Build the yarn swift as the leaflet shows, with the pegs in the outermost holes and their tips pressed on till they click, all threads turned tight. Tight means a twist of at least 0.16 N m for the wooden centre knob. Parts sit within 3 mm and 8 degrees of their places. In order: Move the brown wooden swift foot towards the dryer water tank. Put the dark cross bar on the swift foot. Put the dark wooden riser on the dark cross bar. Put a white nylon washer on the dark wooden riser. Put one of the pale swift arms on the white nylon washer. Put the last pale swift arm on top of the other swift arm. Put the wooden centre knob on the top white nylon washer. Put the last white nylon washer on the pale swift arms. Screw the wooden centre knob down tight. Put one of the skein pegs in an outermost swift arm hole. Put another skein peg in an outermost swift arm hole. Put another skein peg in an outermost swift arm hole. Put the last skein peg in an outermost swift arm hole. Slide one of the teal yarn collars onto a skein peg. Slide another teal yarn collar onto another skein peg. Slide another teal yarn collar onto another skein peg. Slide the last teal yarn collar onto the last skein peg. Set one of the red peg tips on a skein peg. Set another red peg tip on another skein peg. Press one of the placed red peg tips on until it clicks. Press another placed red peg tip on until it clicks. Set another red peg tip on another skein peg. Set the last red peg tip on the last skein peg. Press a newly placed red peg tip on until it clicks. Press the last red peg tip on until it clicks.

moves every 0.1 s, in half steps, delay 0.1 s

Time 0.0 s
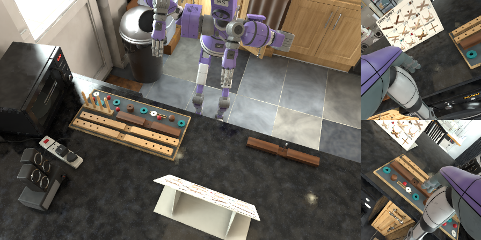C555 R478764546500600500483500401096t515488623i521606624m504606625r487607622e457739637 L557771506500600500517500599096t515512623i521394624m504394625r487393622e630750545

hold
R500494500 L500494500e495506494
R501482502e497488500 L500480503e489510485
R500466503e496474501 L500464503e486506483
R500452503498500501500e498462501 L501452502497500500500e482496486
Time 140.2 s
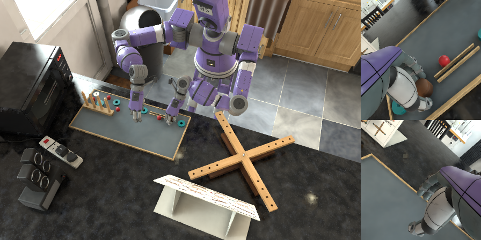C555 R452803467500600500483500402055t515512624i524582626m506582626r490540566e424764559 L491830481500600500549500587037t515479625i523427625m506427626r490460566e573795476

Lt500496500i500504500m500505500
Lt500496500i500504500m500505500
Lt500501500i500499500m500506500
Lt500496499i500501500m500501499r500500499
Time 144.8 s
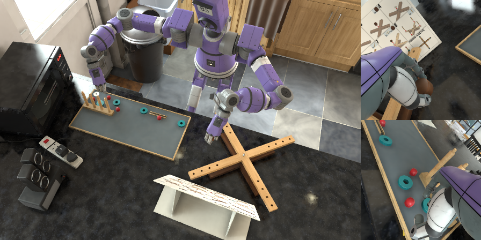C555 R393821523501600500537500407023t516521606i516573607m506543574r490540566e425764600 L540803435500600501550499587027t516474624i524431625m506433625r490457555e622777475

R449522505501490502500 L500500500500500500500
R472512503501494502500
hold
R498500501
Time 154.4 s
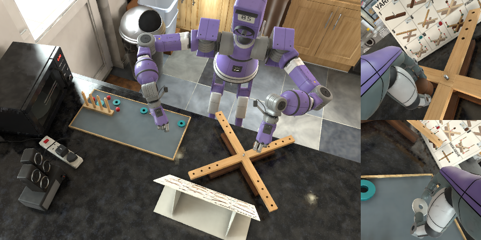C555 R480822461500600500543500410017t517524607i517568608m506544563r490543556e458767554 L592798422500600500532500595027t516474624i524431625m506433625r490457555e666774472

R534488485500504500500 L559474499500502500500
R560478474500506500500 L570470498500504500500
R579474465500508500500 L572472497500504500500
R590470460500508500500 L569470497
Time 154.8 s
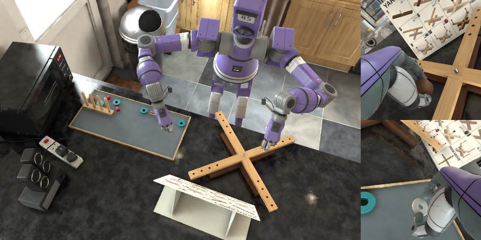C555 R487820458500600500540500409017t517524607i517568608m506544563r490543556e458767550 L602793421500600500533500594027t516474624i524431625m506433625r490457555e673772476

R594468457500510500500 L563472499500502500500
R599466456500510500500e520496422 L540482498
R596468458500510500500e524490421
R594470457500510500500 L500500500
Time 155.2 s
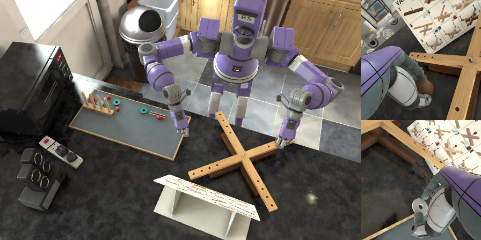C555 R508813448500600500534500406017t517524607i517568608m506544563r490543556e461767535 L615788421500600500535501594027t516474624i524431625m506433625r490457555e681770482

R593474458500510500500
R597478457497510500500
R599488456498510501500
R599498456500510500500e564494417
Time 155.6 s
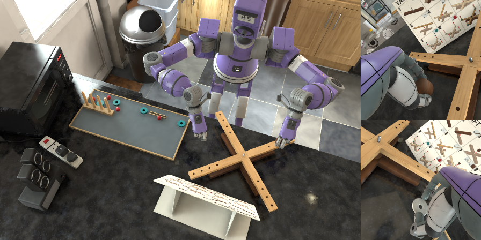C555 R530807439500600500526500403017t517524607i517568608m506544563r490543556e470766516 L615788421500600500535500594027t516474624i524431625m506433625r490457555e681770482

R602504456500510500500e571494421
R599506456498510501500e578498427
R600508455497510500500e586502431
R600508455499510498500e590502437
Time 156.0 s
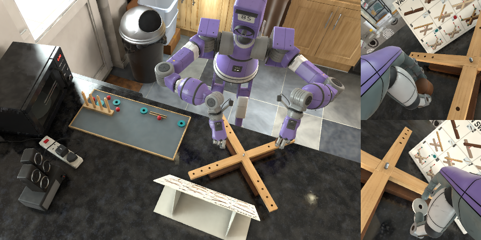C555 R552807429500600500519500402017t517524607i517568608m506544563r490543556e486765498 L615788421500600500535500594027t516474624i524431625m506433625r490457555e681770482

R597508457500510500500e593500445
R586512462498508501500e587504457
R568514471497508500500e569506472 Lt500489497i500505499m500505499
R540516484
